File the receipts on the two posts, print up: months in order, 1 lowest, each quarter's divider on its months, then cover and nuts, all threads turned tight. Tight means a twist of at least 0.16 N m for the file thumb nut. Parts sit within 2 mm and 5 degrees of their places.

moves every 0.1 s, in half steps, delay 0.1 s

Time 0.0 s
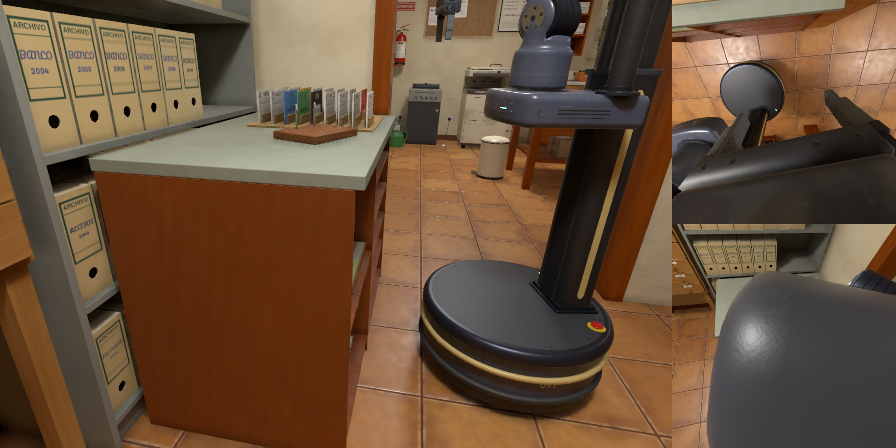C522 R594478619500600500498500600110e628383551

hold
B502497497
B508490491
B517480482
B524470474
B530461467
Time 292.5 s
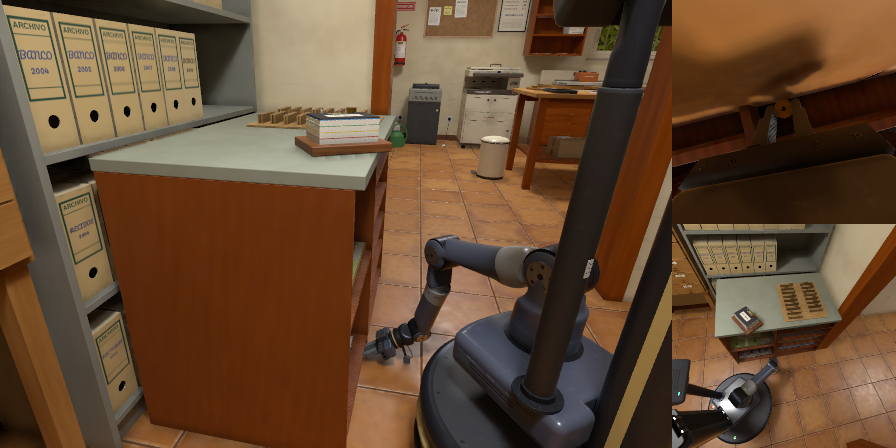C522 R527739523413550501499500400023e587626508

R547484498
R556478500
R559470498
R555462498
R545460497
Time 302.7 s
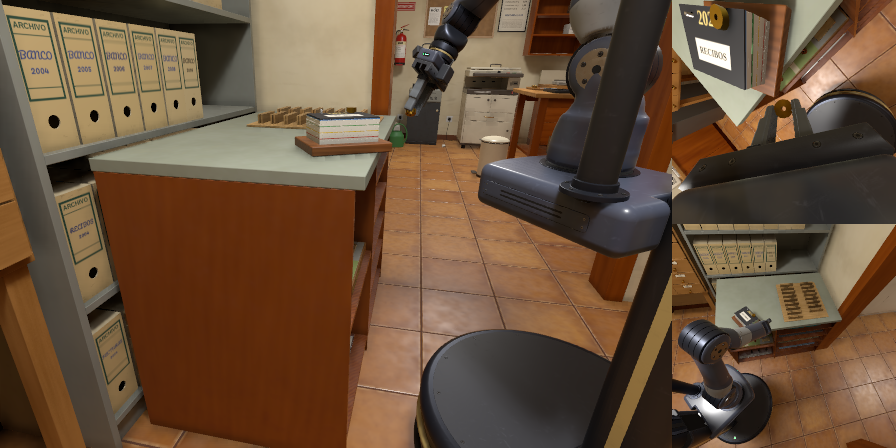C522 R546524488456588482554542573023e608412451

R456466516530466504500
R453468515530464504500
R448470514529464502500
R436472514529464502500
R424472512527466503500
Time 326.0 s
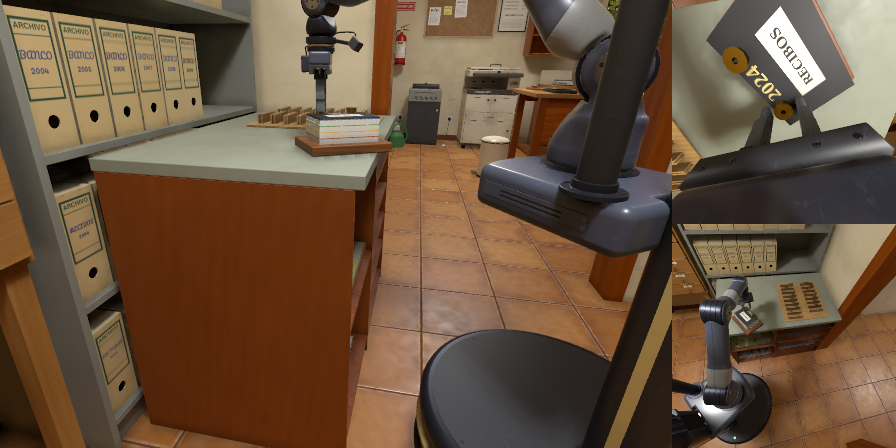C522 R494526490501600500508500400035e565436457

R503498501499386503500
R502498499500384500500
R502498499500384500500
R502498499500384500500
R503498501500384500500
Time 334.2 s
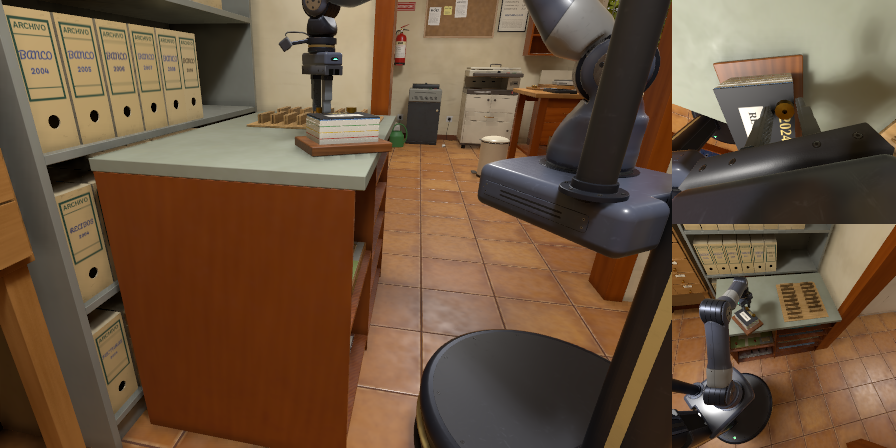C522 R494526491500600500436500577035e565435457

R502498499500386500500
R503498501500384500500
R503498501501384502500
R503498498501386502500
R503498498500386500500
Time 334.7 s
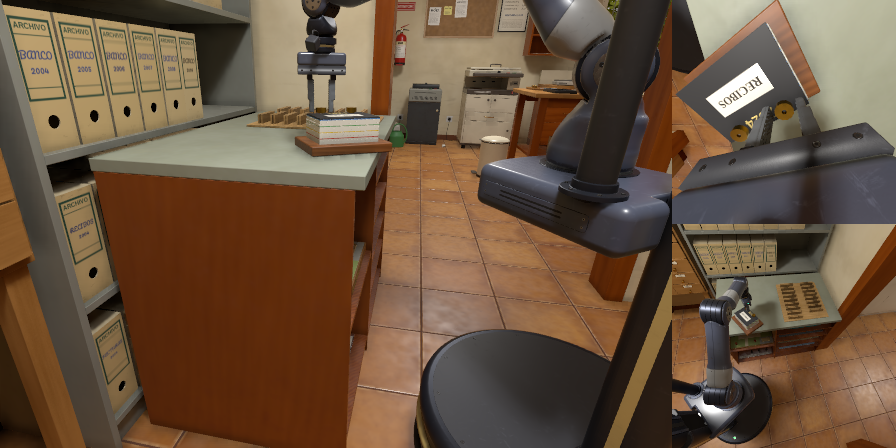C522 R494526491500600500403500478035e565436457

R502498499500392500465
R500498500500434500500
R502498499500478500500
hold
hold
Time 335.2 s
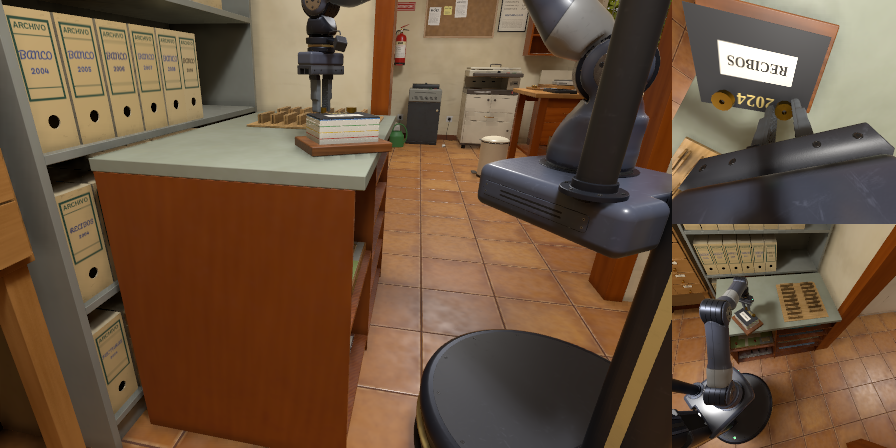C522 R494526491501600500434500425023e565436457

hold
R502498499500544500500
R502498499500586500500
R502498499500602500500
R503498501500602500500
R503498501500604500500
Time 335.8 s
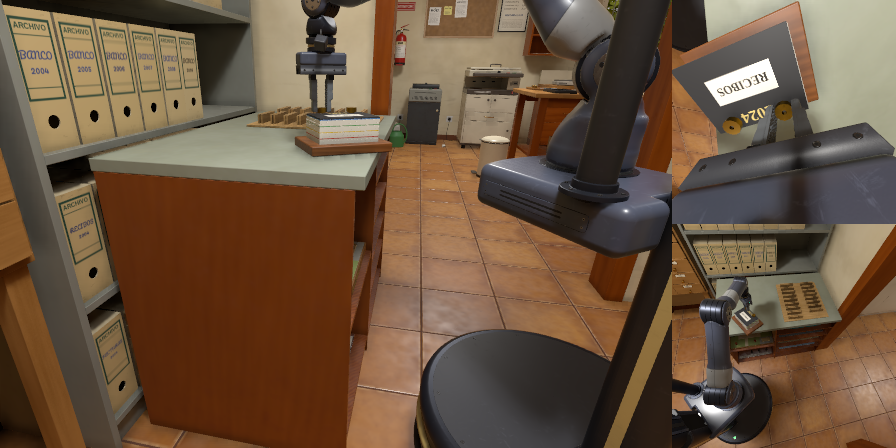C522 R494526490501600500403500477023e565436457

R503498501500602500500
R503498501500602500500
R504498500500604500500
R504498500500604500500
R504498500500602500500
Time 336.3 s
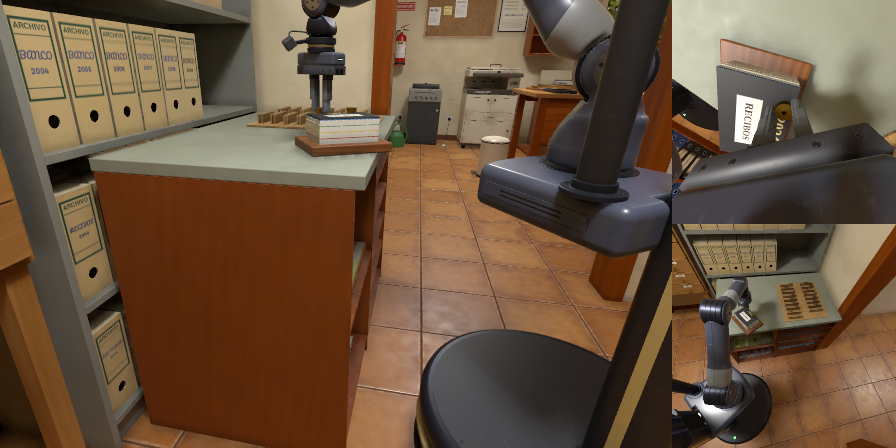C522 R493526491500600500427500568023e565436457

R504498500500602500500
R504498500500602500500
R504498500499604498500
R506498499499604498500
R505498497500602500500
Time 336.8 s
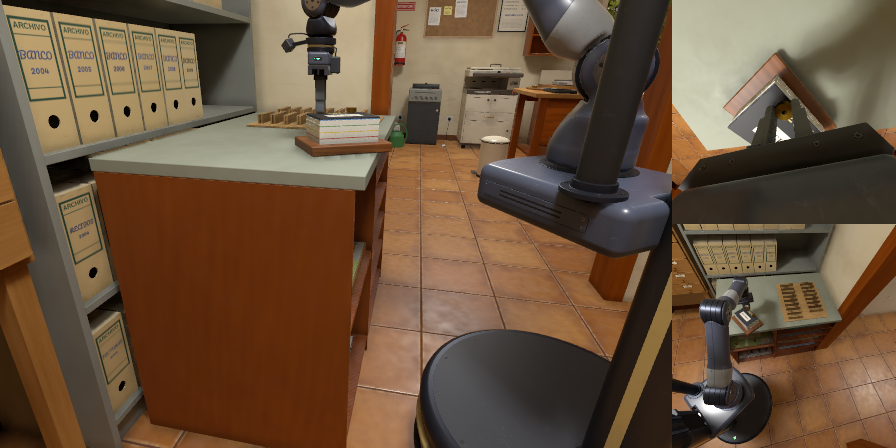C522 R493526491500600500516500599023e565436457

R505498497500602500500
R505498497499604498500
R505498497499604498500
R505498497500602500500
R505498497498602501500
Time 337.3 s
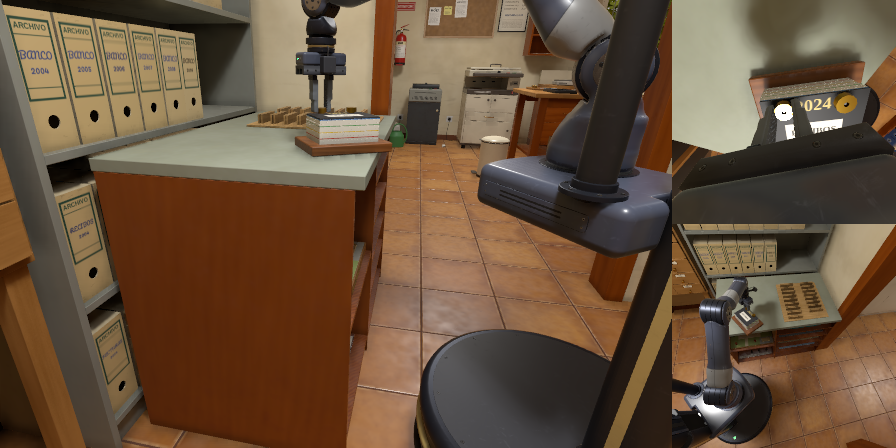C522 R493526491500600500591500541023e565436457

R505498497497602499500
R502498496499598498500
R502498496500574500500
R502498496500550500500
R502498496498540501500
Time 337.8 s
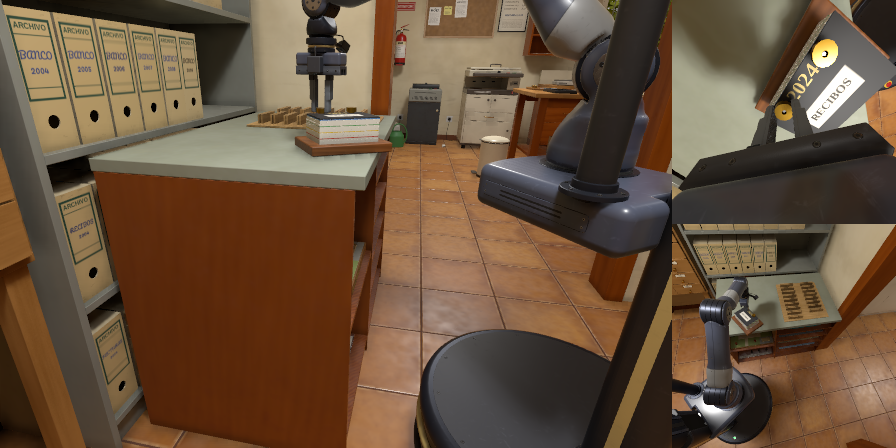C522 R494526491500600500592500460023e565436457

R502498496498536501500
R502498496500536500500
R502498496500536500500
R502498496500536500500
R502498496500536500500
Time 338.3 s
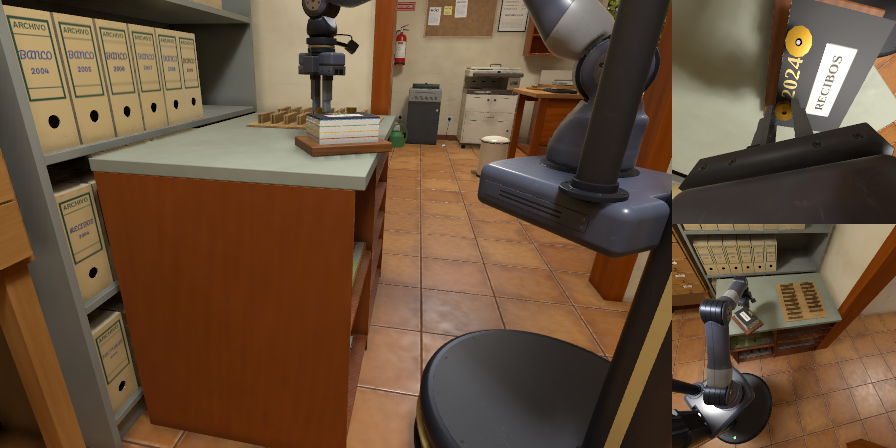C522 R494526491500600500572500431023e565436457

R502498496498534501500
R502498496500536500500
R502498496500536500500
R501498497498536501500
R501498497500536500500
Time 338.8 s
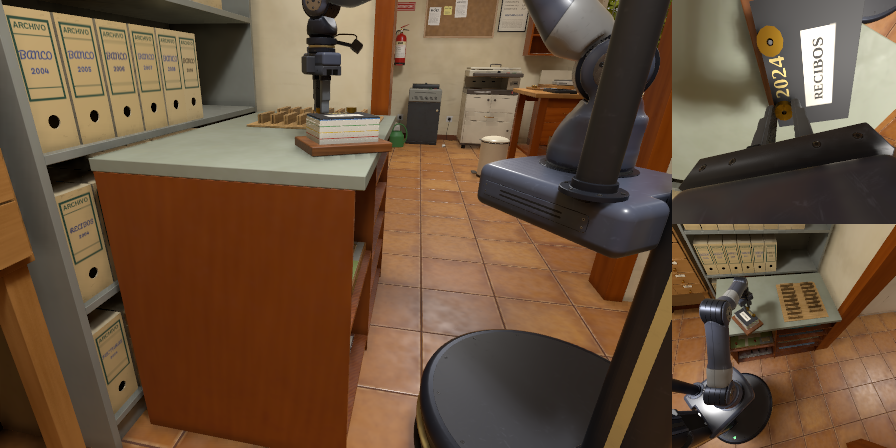C522 R494526491500600500544500410023e565435457

R501498497500536500500
R501498497498536501500
R501498497498536501500
R501498497500528500500
R502498499500496500500
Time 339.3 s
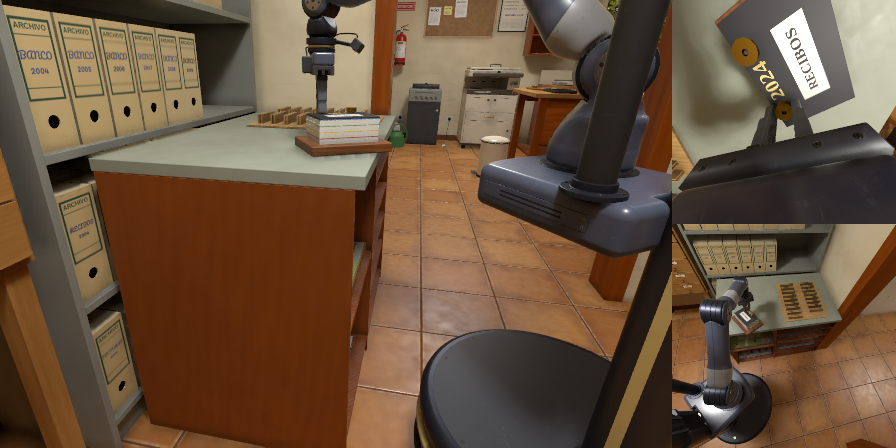C522 R494526491500600500513500401023e565436457

hold
hold
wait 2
R502498499501506502500
R502498499499516503500
R502498499498514501500
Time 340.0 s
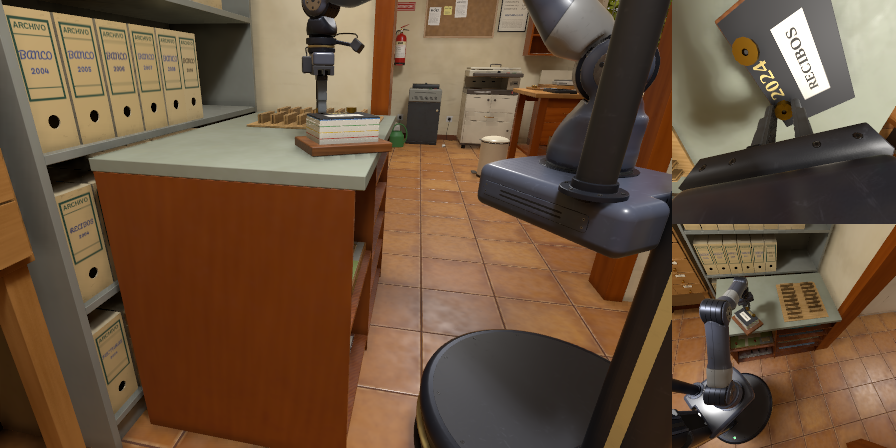C522 R494526491500600500513500401023e565435457

R502498499500506500517
hold
hold
hold
R503496501
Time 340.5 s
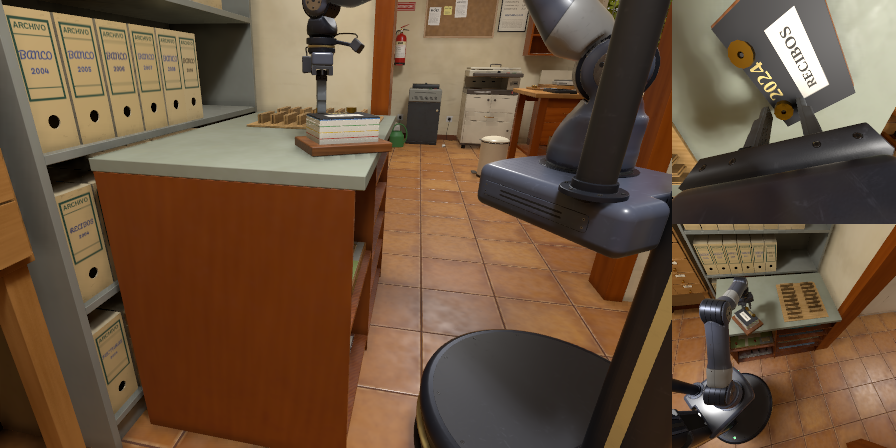C522 R494526491500600500509500400040e565435457

R503482501
R503466498500500500520
R509444495
R515426494
R529416486
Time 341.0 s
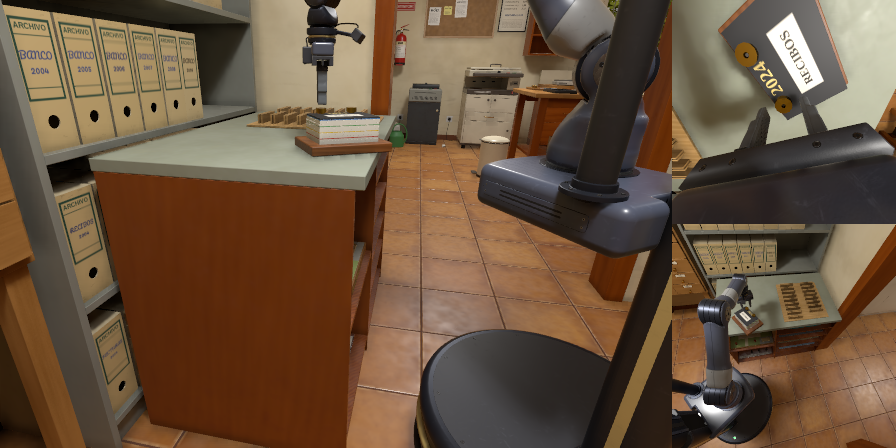C522 R495517490500600500509500400054e569431456

R541418479
R547424473
R545432474
R536448482
R525466488
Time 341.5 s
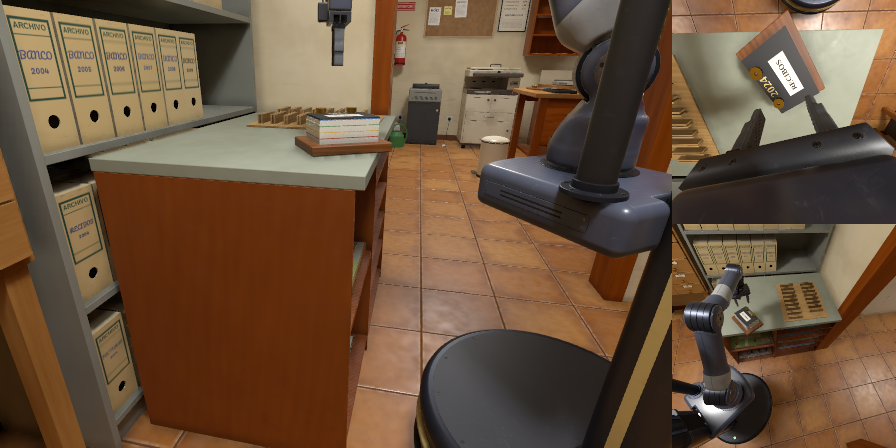C522 R504498485499600500509500400060e580422450

R512484493
R505494497
hold
hold
hold
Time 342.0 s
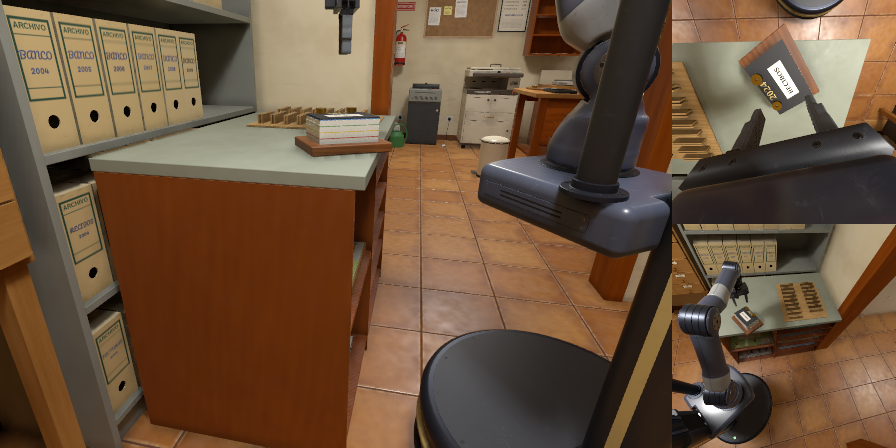C522 R507494483500600500509500400060e583420448

hold
hold
hold
hold
hold
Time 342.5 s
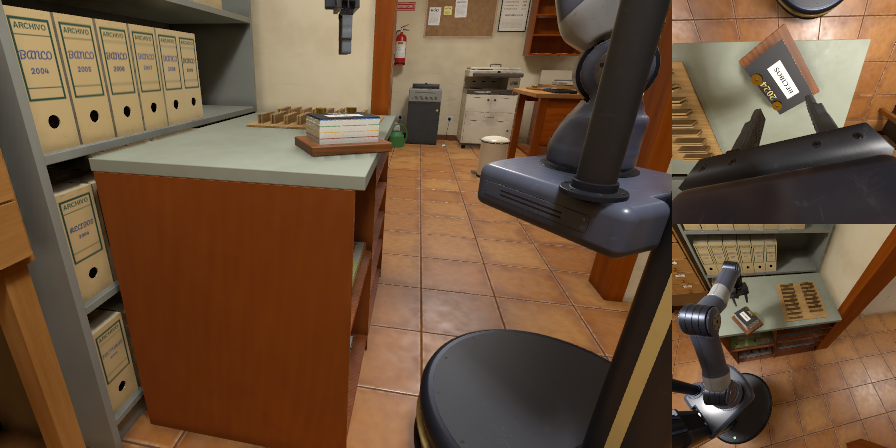C522 R507494483500600500509500400060e583420448

done
